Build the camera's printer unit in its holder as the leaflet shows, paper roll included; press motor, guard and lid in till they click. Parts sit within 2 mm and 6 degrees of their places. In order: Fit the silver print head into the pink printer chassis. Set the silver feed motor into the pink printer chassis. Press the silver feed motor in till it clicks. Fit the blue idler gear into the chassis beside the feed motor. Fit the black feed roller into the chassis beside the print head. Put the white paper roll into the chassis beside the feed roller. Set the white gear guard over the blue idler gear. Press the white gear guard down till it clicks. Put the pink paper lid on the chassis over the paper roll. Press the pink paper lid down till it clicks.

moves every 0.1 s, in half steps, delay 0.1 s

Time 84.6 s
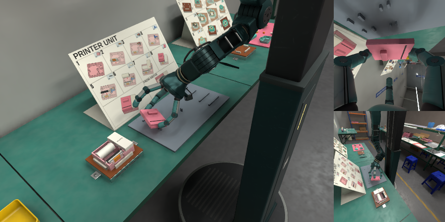C538 R473623403430559461519463409098t500447652i549529652m446531652e565568453

R423488424509476490500
R423488424512476485500
R424490426513476478500
R424492428516478475500
R430494430516478475500
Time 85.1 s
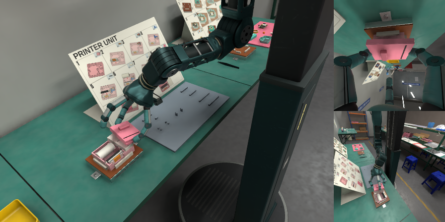C538 R453621383449573455534468411098t500447652i549529652m446531652e541572432

R437498438515480477500
R456506456511486483500
R474512475507492489500
R490512491
hold
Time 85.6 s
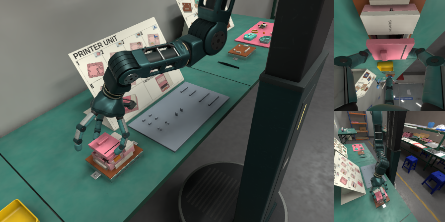C538 R442623373466583456540471413098t500447652i549529652m446531652e524568420

R500500500500500500500
R500498500
hold
hold
hold
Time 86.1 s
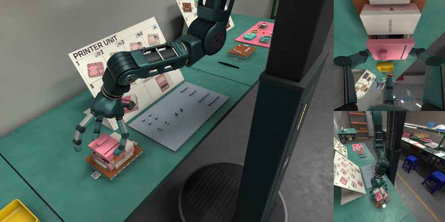C538 R442623373466583457540471413098t500447652i549529652m446531652e523568420

R500502500
R500506500
R500510500
R500510500
R500510500
